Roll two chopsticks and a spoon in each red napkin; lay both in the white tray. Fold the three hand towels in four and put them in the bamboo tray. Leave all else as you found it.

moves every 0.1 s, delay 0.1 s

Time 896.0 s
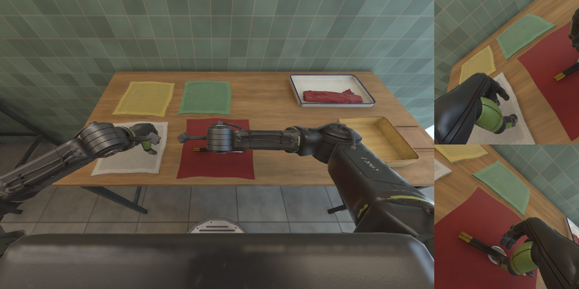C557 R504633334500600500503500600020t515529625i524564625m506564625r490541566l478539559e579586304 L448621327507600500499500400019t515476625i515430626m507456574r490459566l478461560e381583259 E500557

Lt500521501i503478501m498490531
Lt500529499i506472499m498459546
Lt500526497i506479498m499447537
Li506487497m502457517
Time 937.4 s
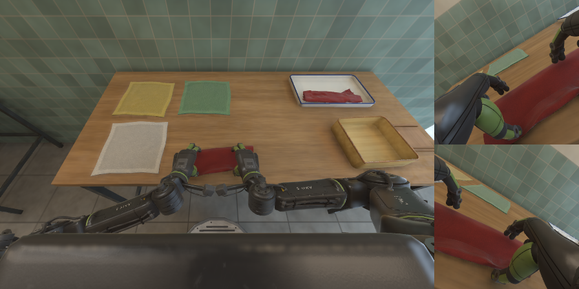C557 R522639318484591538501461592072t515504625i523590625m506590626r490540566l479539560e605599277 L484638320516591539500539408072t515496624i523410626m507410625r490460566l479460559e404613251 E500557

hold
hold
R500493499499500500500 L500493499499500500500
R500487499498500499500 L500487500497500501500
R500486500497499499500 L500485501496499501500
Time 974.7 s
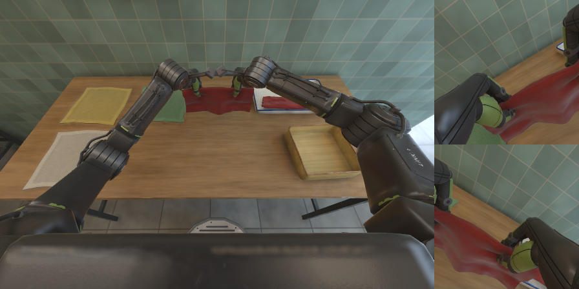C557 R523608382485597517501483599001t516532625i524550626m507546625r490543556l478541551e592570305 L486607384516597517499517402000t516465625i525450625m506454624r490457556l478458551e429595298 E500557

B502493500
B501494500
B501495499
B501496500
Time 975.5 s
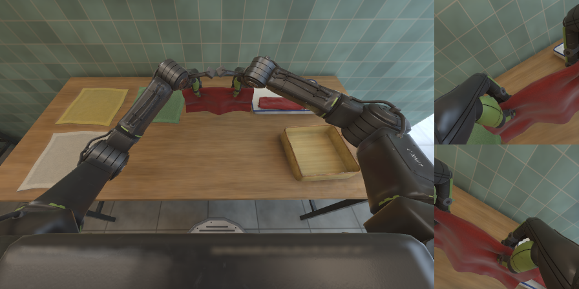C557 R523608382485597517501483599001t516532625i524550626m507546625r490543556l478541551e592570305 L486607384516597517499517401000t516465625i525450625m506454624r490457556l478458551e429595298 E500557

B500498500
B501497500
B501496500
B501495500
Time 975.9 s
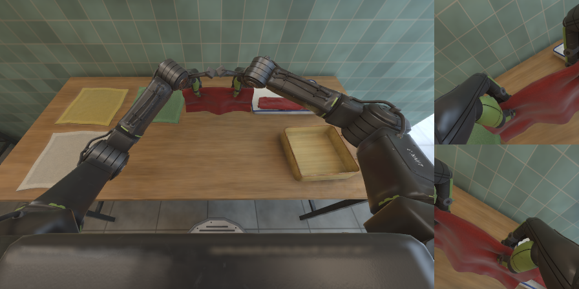C557 R523608382485597517501483599001t516532625i524550626m507546625r490543556l478541551e592570305 L486607384516597517499517402000t516465625i525450625m506454624r490457556l478458551e429595298 E500557

B501494500
B502493500
B502492500
B502492500
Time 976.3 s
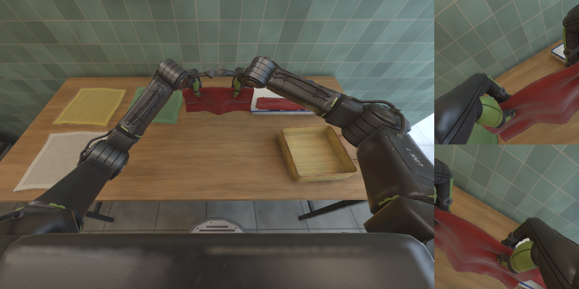C557 R523608382485597517501483599001t516532625i524550626m507546625r490543556l478541551e592570305 L486607384516597517499517402000t516465625i525450625m506454624r490457556l478458551e429595298 E500557

B502491499
B502491499
B502490500
B502490500
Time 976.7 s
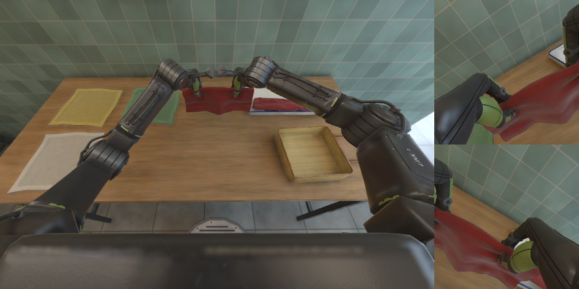C557 R523608382485597517501483599001t516532625i524550626m507546625r490543556l478541551e591570305 L486607384516597517499517402000t516465625i525450625m506454624r490457556l478458551e429595298 E500557

B502490500
B502490500
B502490500
B502490500
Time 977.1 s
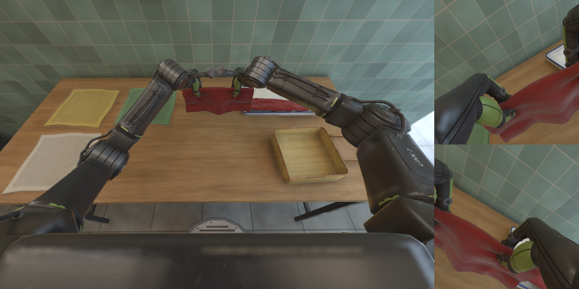C557 R523608382485597517501483599001t516532625i524550626m507546625r490543556l478541551e591570305 L486607384516597517499517402000t516465625i525450625m506454624r490457556l478458551e429595298 E500557

B502491500
B502491500
B502492500
B502493500
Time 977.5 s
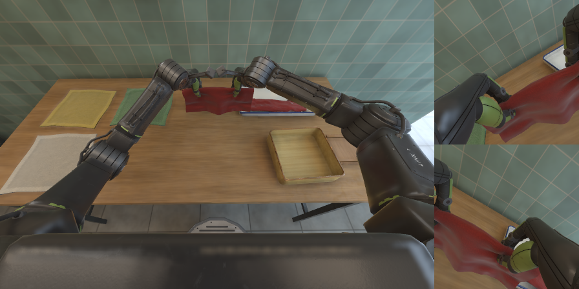C557 R523608382485597517501483599001t516532625i524550626m507546625r490543556l478541551e591570305 L486607384516597517499517402000t516465625i525450625m506454624r490457556l478458551e429595298 E500557

B501494500
B501494500
B501495500
B501497499
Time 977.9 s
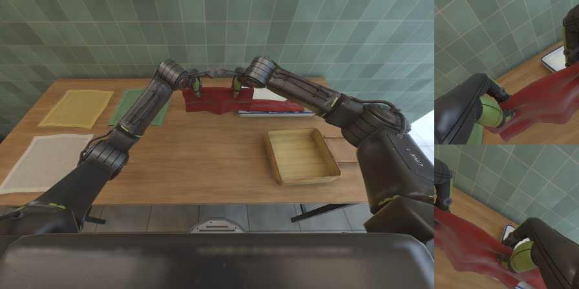C557 R523608382485597517501483599001t516532625i524550626m507546625r490543556l478541551e592570305 L486607384516597517499517402000t516465625i525450625m506454624r490457556l478458551e429595298 E500557

B500498499
hold
hold
B501499501
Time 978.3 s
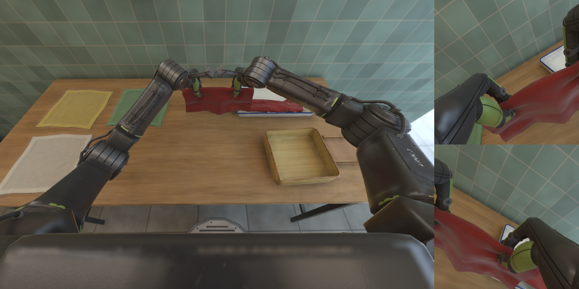C557 R523608382485597517501483599001t516532625i524550626m507546625r490543556l478541551e592570305 L486607384516597517499517402000t516465625i525450625m506454624r490457556l478458551e429595298 E500557

B501498500
B501496500
B501495500
B501494500
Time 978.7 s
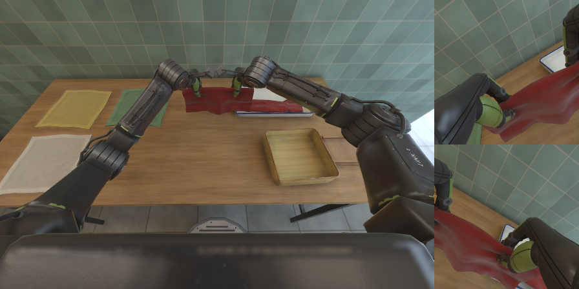C557 R523608382485597517501483599001t516532625i524550626m507546625r490543556l478541551e592570305 L486607384516597517499517401000t516465625i525450625m506454624r490457556l478458551e429595298 E500557

B501493500
B502492500
B502492500
B502492500
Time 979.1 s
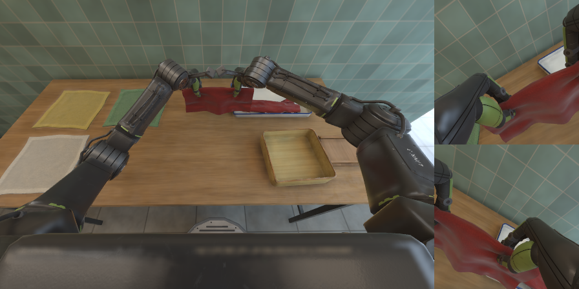C557 R523608382485597517501483598001t516532625i524550626m507546625r490543556l478541551e592570305 L486607384516597517499517402000t516465625i525450625m506454624r490457556l478458551e429595298 E500557

B502491500
B502490500
B502490499
B502490499
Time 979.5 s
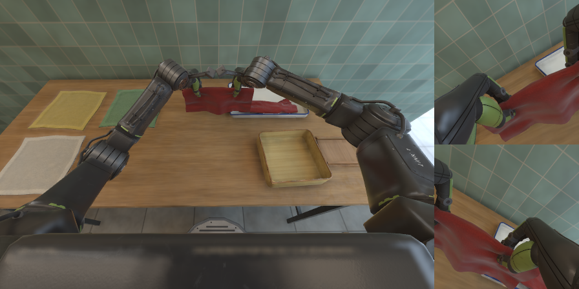C557 R523608382485597517501483599001t516532625i524550626m507546625r490543556l478541551e591570305 L486607384516597517499517402000t516465625i525450625m506454624r490457556l478458551e429595298 E500557

B502490500
B502490500
B502490500
B502490500
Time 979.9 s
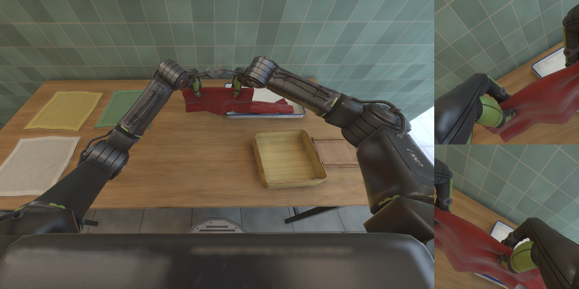C557 R523608382485597517501483599001t516532625i524550626m507546625r490543556l478541551e591570305 L486607384516597517499517402000t516465625i525450625m506454624r490457556l478458551e429595298 E500557

B502491500
B502492500
B502493500
B502493500
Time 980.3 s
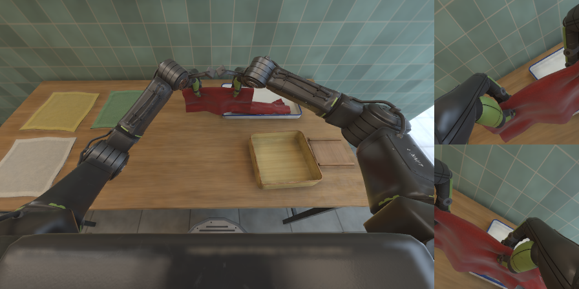C557 R523608382485597517501483599001t516532625i524550626m507546625r490543556l478541551e591570305 L486607384516597517499517402000t516465625i525450625m506454624r490457556l478458551e429595298 E500557

B501494500
B501495500
B501496500
hold
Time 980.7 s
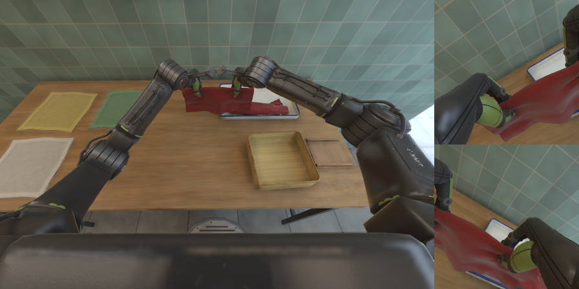C557 R523608382485597517501483599001t516532625i524550626m507546625r490543556l478541551e592570305 L486607384516597517499517402000t516465625i525450625m506454624r490457556l478458551e429595298 E500557

hold
B500499500
hold
B500498500
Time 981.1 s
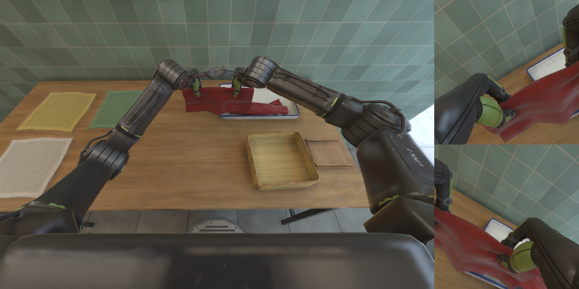C557 R523608382485597517501483599001t516532625i524550626m507546625r490543556l478541551e592570305 L486607384516597517499517402000t516465625i525450625m506454624r490457556l478458551e429595298 E500557

B501497500
B501495500
B501494500
B501494500
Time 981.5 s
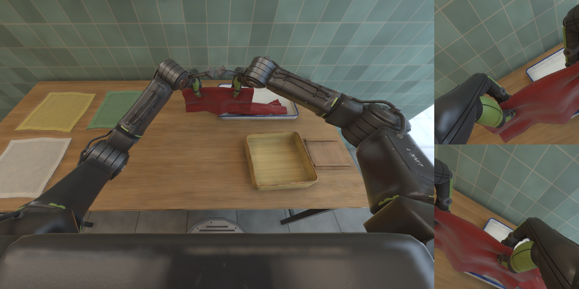C557 R523608382485597517501483599001t516532625i524550626m507546625r490543556l478541551e592570305 L486607384516597517499517401000t516465625i525450625m506454624r490457556l478458551e429595298 E500557

B502493499
B502492499
B502491500
B502491500
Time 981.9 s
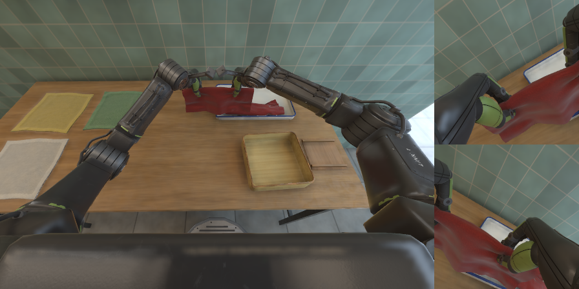C557 R523608382485597517501483599001t516532625i524550626m507546625r490543556l478541551e592570305 L486607384516597517499517402000t516465625i525450625m506454624r490457556l478458551e429595298 E500557

B502491500
B502490500
B502490500
B502490500
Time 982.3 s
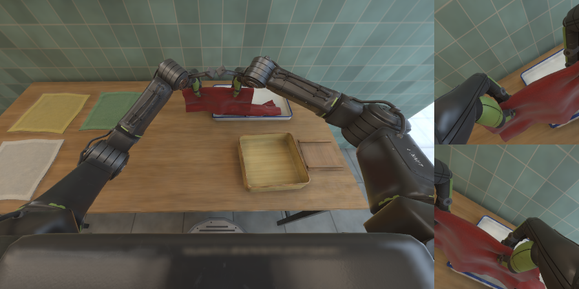C557 R523608382485597517501483599001t516532625i524550626m507546625r490543556l478541551e592570305 L486607384516597517499517402000t516465625i525450625m506454624r490457556l478458551e429595298 E500557

B502490500
B502490500
B502490500
B502491500
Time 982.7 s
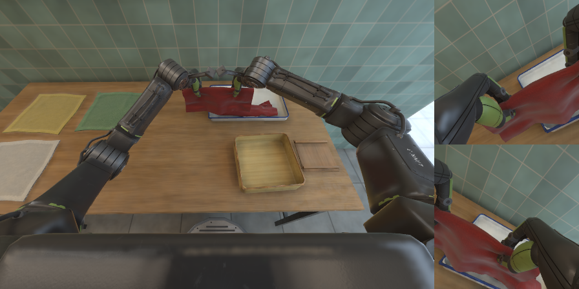C557 R523608382485597517501483599001t516532625i524550626m507546625r490543556l478541551e591570305 L486607384516597517499517402000t516465625i525450625m506454624r490457556l478458551e429595298 E500557

B502491500
B502492499
B502493500
B502494500
